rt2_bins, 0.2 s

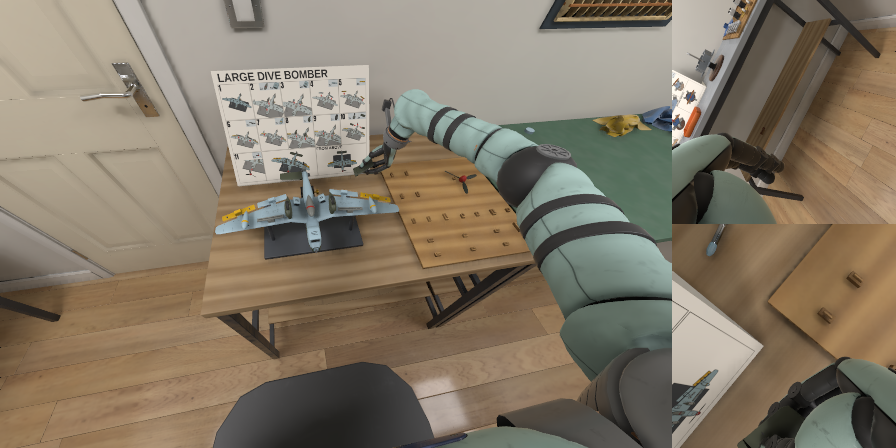R 666 -204 894, 16 80 -58, -3 -58 -81, 0, tips 12 33 104, 20 43 105, 5 45 105. L 147 556 903, -21 -1 -98, -15 -99 5, 81, tips 13 10 103, 18 -89 104, 3 -90 105. Base. Camera 148 -14 1339, 59 -13 -80, -18 -98 3

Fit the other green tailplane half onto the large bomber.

0 125 145 128 155 128 128 255 128 128 128 128 128 128 128 127 127 128 128 128 128 128 128 0 128 128 128 128 128 128 128 128 128 128 128 128
